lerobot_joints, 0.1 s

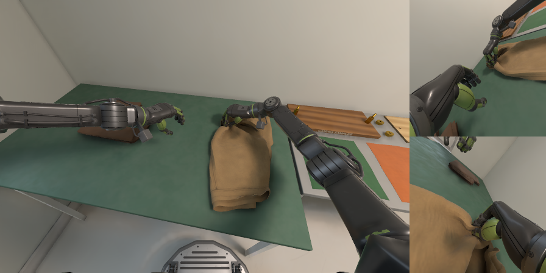R joints 59 22 -50 46 106 -57 -72, 644 -104 789, 15 34 -93, 35 86 37, 0, tips 13 36 126, 23 47 125, 7 52 128, -11 43 56, -22 41 51. L joints 112 49 -129 113 38 -13 63, 519 109 896, 25 -24 -94, -66 66 -35, 39, tips 15 -20 125, 21 -75 125, 4 -74 126, -13 -74 121, -28 -77 109. Torso joints 342. Base. Head 0 48. Camera 102 0 1309, 67 0 -75, 0 -100 0
{"right_j1.pos": 59.0, "right_j2.pos": 22.2, "right_j3.pos": -50.2, "right_j4.pos": 46.2, "right_j5.pos": 105.8, "right_j6.pos": -57.2, "right_j7.pos": -71.7, "right_grip.pos": 0, "right_thumb_x.pos": 13.1, "right_thumb_y.pos": 36.0, "right_thumb_z.pos": 125.7, "right_index_x.pos": 22.9, "right_index_y.pos": 47.4, "right_index_z.pos": 124.7, "right_middle_x.pos": 6.6, "right_middle_y.pos": 51.9, "right_middle_z.pos": 127.7, "right_ring_x.pos": -10.5, "right_ring_y.pos": 43.0, "right_ring_z.pos": 56.1, "right_little_x.pos": -22.0, "right_little_y.pos": 41.3, "right_little_z.pos": 50.8, "left_j1.pos": 111.8, "left_j2.pos": 48.8, "left_j3.pos": -129.3, "left_j4.pos": 112.5, "left_j5.pos": 38.0, "left_j6.pos": -13.2, "left_j7.pos": 63.1, "left_grip.pos": 41, "left_thumb_x.pos": 15.5, "left_thumb_y.pos": -19.8, "left_thumb_z.pos": 124.8, "left_index_x.pos": 21.1, "left_index_y.pos": -74.5, "left_index_z.pos": 124.9, "left_middle_x.pos": 3.9, "left_middle_y.pos": -74.0, "left_middle_z.pos": 125.7, "left_ring_x.pos": -12.8, "left_ring_y.pos": -74.4, "left_ring_z.pos": 121.4, "left_little_x.pos": -27.5, "left_little_y.pos": -76.8, "left_little_z.pos": 109.5, "t1.pos": 342.3, "forward.pos": 0.0, "left.pos": 0.0, "turn_left.pos": 0.0, "pan.pos": -0.1, "tilt.pos": 48.1}

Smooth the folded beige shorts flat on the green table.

{"right_j1.pos": 59.0, "right_j2.pos": 22.2, "right_j3.pos": -50.2, "right_j4.pos": 45.9, "right_j5.pos": 105.8, "right_j6.pos": -57.5, "right_j7.pos": -71.6, "right_grip.pos": 0, "right_thumb_x.pos": 19.1, "right_thumb_y.pos": 73.3, "right_thumb_z.pos": 108.5, "right_index_x.pos": 18.9, "right_index_y.pos": 33.0, "right_index_z.pos": 118.3, "right_middle_x.pos": 4.0, "right_middle_y.pos": 31.9, "right_middle_z.pos": 115.6, "right_ring_x.pos": -10.8, "right_ring_y.pos": 43.2, "right_ring_z.pos": 56.0, "right_little_x.pos": -21.2, "right_little_y.pos": 40.5, "right_little_z.pos": 51.5, "left_j1.pos": 111.8, "left_j2.pos": 48.8, "left_j3.pos": -129.3, "left_j4.pos": 112.5, "left_j5.pos": 38.0, "left_j6.pos": -13.2, "left_j7.pos": 63.1, "left_grip.pos": 41, "left_thumb_x.pos": 15.2, "left_thumb_y.pos": -19.2, "left_thumb_z.pos": 124.2, "left_index_x.pos": 21.1, "left_index_y.pos": -74.6, "left_index_z.pos": 124.9, "left_middle_x.pos": 3.9, "left_middle_y.pos": -73.9, "left_middle_z.pos": 125.7, "left_ring_x.pos": -13.2, "left_ring_y.pos": -73.7, "left_ring_z.pos": 121.9, "left_little_x.pos": -27.0, "left_little_y.pos": -76.2, "left_little_z.pos": 109.4, "t1.pos": 342.2, "forward.pos": 0.0, "left.pos": 0.1, "turn_left.pos": 0.0, "pan.pos": 0.0, "tilt.pos": 48.1}
